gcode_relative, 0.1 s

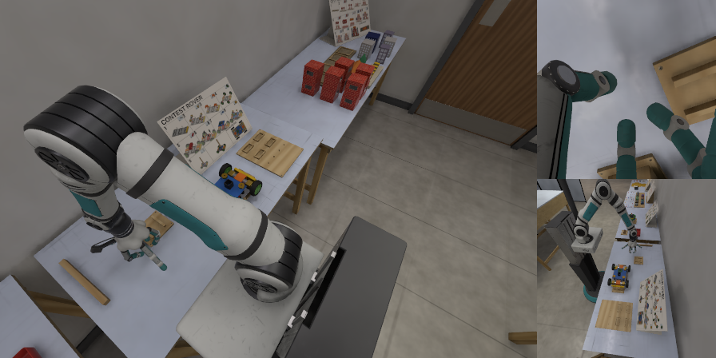R 502 130 935, 0 -1 -100, 19 -98 1, 38, tips 0 -27 146, 113 -37 129, 16 22 147, -16 21 147, -113 -37 129. Base. Camera -17 127 1735, 32 -49 -81, -83 -55 0

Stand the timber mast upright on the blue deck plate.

G91 G1 X10.6 Y23.1 Z-4.8 A-0.1 B-0.1 C-0.8 S37.9
